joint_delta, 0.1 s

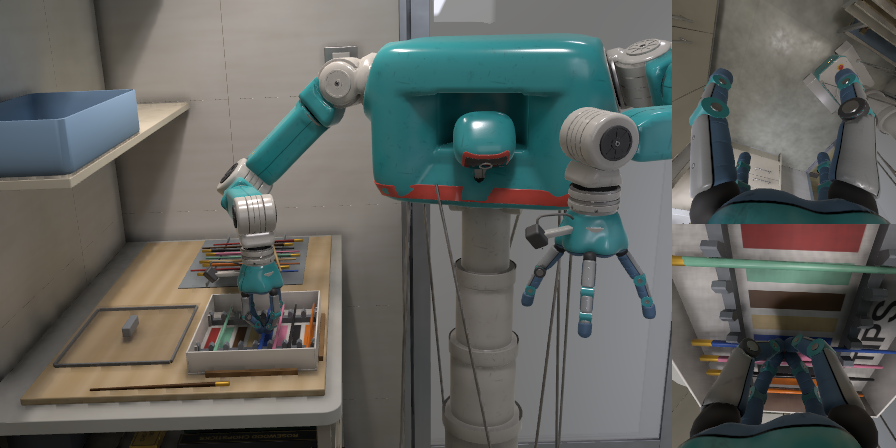R joints 4 48 -20 118 -134 96 58, 323 -353 827, 3 2 -100, -92 39 -2, 4, tips 0 -8 122, 9 0 122, 0 10 122, -9 0 123. L joints 74 47 -67 89 -95 90 -34, 503 204 1010, 0 0 -100, 0 -100 0, 126, tips 0 73 123, 73 0 123, 0 -73 123, -73 0 123. Torso joints 520. Base. Camera 1394 208 1387, -89 -34 -29, -35 94 -4

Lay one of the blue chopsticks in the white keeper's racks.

R499500500500499499499501t500496500i502500500m500502500r498500500 B500500500
